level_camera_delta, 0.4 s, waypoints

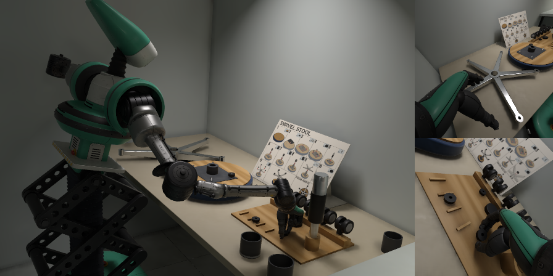R 306 738 1357, 1 100 0, 48 -1 88, 30, tips 15 23 125, 24 67 126, 6 68 125, -10 40 66, -21 39 60. L -365 532 2169, 12 88 -47, -97 0 -26, 96, tips 15 12 123, 21 -106 124, 4 -106 125, -12 -107 122, -28 -104 102. Base. Camera 761, 2 29 96, 100 -5 0

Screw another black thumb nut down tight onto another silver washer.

R500501500500500500479t500503499i500496500m500491500r500500500l500500500 L501499500500500501500 B500500500
